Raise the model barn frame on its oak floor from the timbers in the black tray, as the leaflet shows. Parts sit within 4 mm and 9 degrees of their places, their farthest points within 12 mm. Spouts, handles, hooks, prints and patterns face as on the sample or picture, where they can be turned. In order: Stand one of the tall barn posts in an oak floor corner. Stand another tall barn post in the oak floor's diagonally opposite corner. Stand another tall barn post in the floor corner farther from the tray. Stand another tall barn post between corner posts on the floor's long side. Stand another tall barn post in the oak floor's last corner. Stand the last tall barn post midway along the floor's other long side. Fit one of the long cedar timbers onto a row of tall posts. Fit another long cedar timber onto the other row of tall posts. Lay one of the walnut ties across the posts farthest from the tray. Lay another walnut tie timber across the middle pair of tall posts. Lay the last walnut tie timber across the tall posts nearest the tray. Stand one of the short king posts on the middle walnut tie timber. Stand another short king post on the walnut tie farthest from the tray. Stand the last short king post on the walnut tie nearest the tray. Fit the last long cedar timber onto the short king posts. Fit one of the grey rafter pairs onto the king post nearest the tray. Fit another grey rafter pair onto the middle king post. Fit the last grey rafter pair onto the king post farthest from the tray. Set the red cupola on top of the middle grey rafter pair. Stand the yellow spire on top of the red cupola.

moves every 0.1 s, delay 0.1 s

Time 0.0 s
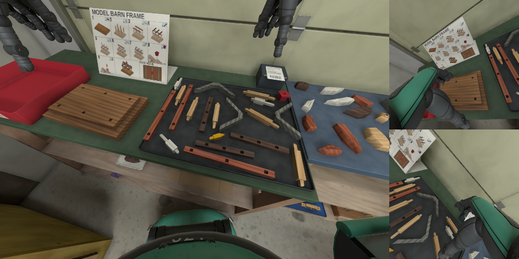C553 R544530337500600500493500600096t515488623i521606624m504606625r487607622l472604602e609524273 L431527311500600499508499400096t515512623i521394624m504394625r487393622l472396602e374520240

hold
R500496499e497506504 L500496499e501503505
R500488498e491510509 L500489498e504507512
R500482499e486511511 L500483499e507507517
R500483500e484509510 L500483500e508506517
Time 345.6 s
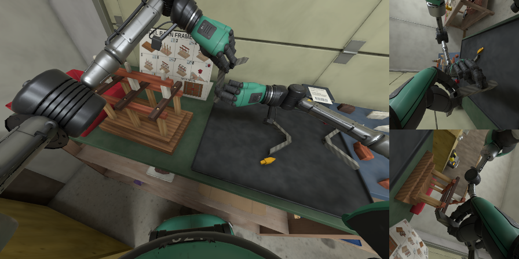C551 R522567344431511572428487432008t514537625i521560627m503560627r490540566l479539559e615557256 L522550349551579533437509577015t516466626i521436627m504437627r490460567l478461559e440540291

Rt499501500i500498500m500498500
Rt500500499i500501500m500501500
Rt500500499i499502500m500502500
Ri499503500m500503500
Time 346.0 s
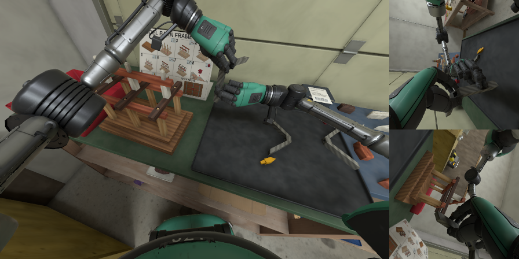C551 R522567344431511572428487432011t514534625i521560628m503560627r490540566l479539559e615557256 L522550349551579533437509577014t515465626i521436627m504436627r490460567l478461559e440540291

Rt500498500i499503500m500503500
Rt500495500i500506499m500505499
Rt501490500i501511499m501509499
R501500499i502507499m502506499
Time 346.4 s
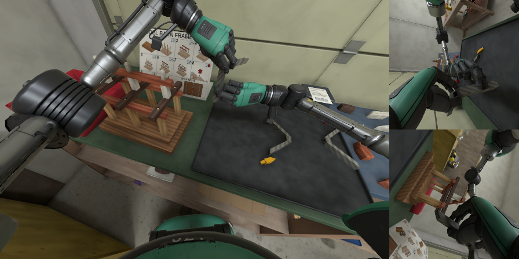C551 R522567344431511572428487432016t514533625i520564627m503564627r490540566l479539559e615557256 L522550349551579533437509577014t515465626i521436627m504436627r490460567l478461559e440540291

R505499494t501495500i503502499m503503500
R511498488i502498499m502499500
R517497482
R522496478
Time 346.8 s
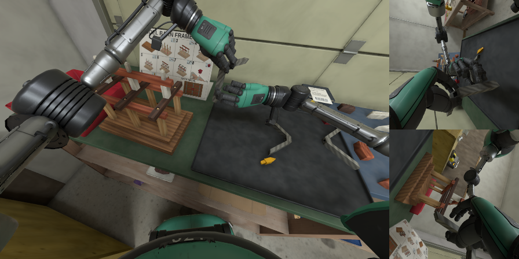C551 R525567342431511572428487432030t515525624i523570626m506570626r490540566l479539559e617555254 L522550349551579533437509577014t515465626i521436627m504436627r490460567l478461559e440540291

R520496480
R514497485
R507499492 L500500500
hold
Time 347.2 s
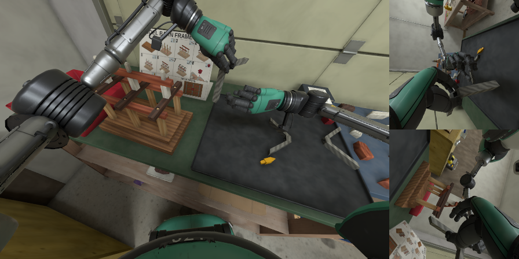C551 R532566334431511572428487432029t515525625i523569626m506569626r490540566l479539559e622547246 L522550349551579533437509577014t515465626i521436627m504436627r490460567l478461559e440540291

hold
hold
L498488498499499500500
L496474497499499501500
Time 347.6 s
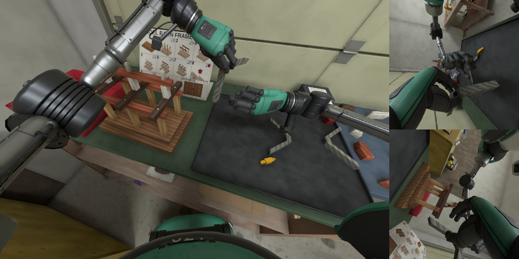C551 R533566334431511572428487432029t515525625i523569626m506569626r490540566l479539559e623546245 L522550349551579533437509577014t515465626i521436627m504436627r490460567l478461559e440540291

L492459497498498502500
L489451495496497503500
L484447493495495504500
L478450491493493506500e495465498
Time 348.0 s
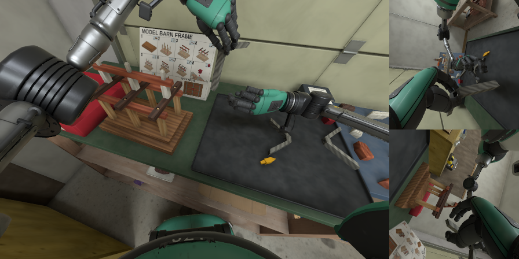C551 R533566334431511571428487432029t515525625i523569626m506569626r490540566l479539559e623546246 L518533348547582531434510574014t515465626i521436627m504436627r490460567l478461559e441532292

L468462488490490509500
L460476485488487511500
L454489483486486512500e466488494
L451496483485485513500e461485491
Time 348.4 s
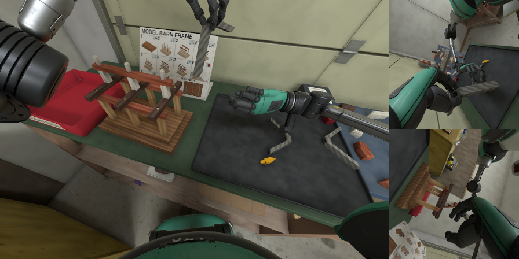C551 R533566334431510571428487432029t515525625i523569626m506569626r490540566l479539559e623546246 L504519342532592525422510562014t515465626i521436627m504435627r490460567l478461559e436521291

L451503483484485513500e461489489
L454511483485486513500
L461526486487488511500
L470536490490491508500
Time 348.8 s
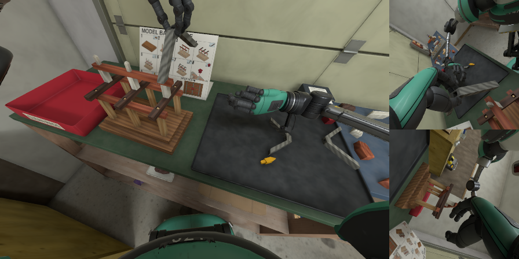C551 R533565334431511571428487432029t515525625i523569626m506569626r490540566l479539559e623546246 L484522335510599509410506543014t515465626i521436627m504435627r490460567l478461559e420517287

L480538494493494505500
L489529496496497503500
L496515498498499502500
L499505499
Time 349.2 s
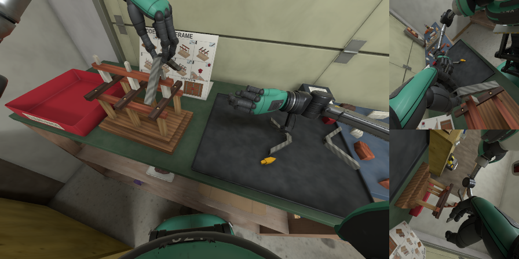C551 R533565334431511571428487432029t515525625i523569626m506569626r490540566l479539559e623546245 L476536332503600501407503535014t515465626i521436627m504435627r490460567l478461559e411526284

hold
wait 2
L500501500
L501502500
L501503501500499501500
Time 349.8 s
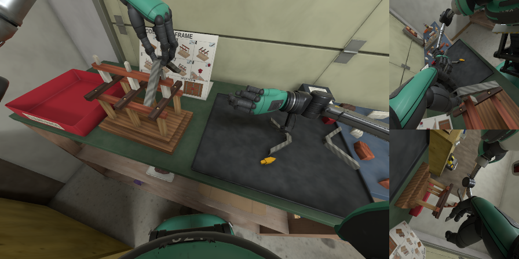C551 R533565334431511571428487432029t515525625i523569626m506569626r490540566l479539559e623546245 L476536332503600501407502535014t515465626i521436627m504435627r490460567l478461559e411526284

L500504501
L500504500
L500505500499500500500
L500505500
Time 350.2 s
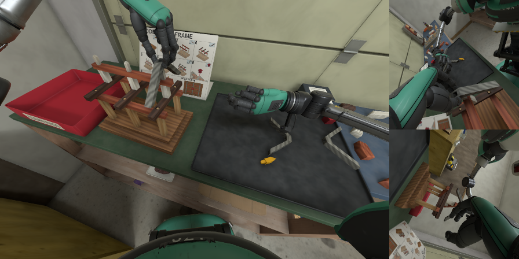C551 R533565334431511571428487432029t515525625i523569626m506569626r490540566l479539559e623546245 L476538332502600501406502535014t515465626i521436627m504435627r490460567l478461559e410527284

L500505500
L500504499
L500503499
hold
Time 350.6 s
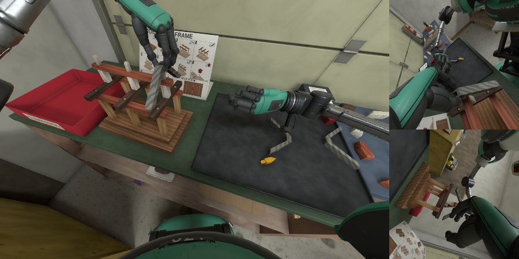C551 R533565334431511571428487432029t515525625i523569626m506569626r490540566l479539559e623546245 L476540332502600500406502535014t515465626i521436627m504435627r490460567l478461559e410528284

hold
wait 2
L500502500
L500504500
L500505500
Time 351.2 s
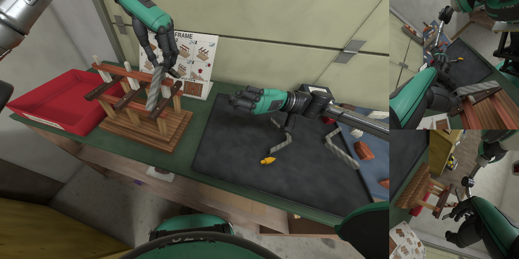C551 R533565334431511571428487432029t515525625i523569626m506569626r490540566l479539559e623546245 L476541332502600500406502535014t515465626i521436627m504435627r490460567l478461559e410529284

L500506500
L499506501e497500498
L499506501501501500500
L500506500
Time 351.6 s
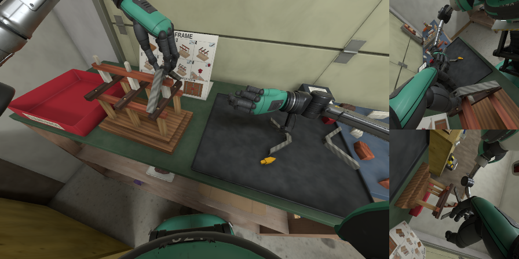C551 R533565334431511571428487432029t515525625i523569626m506569626r490540566l479539559e623546245 L476543332502600500406502535014t515465625i521436627m504435627r490460567l478461559e409529284

L500507500
L499506500
L499506500
L500506500
